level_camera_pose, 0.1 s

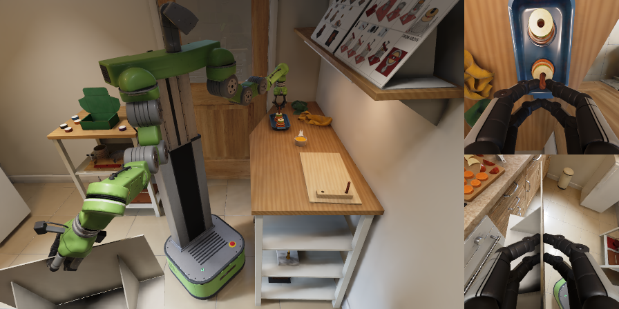R -457 538 371, -69 72 -5, -28 -20 94, 0, tips 19 -5 146, 18 8 146, -18 8 146, -18 -5 146. L 298 697 1645, 0 100 0, -100 0 10, 5, tips 19 11 146, 18 -9 147, -18 -5 145, -18 5 145. Base. Camera 1662, -3 55 83, 100 5 0
R386634343431572495472480594000t500500500i500500500m500500500r500500500 L575674661500600500400500510005t500500500i500500500m500500500r500500500 B500500500

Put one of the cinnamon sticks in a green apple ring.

Rt500513493i501478487m501476486r501520489 L574678661500600500400500510000t500493496i500510496m500509496r500491496
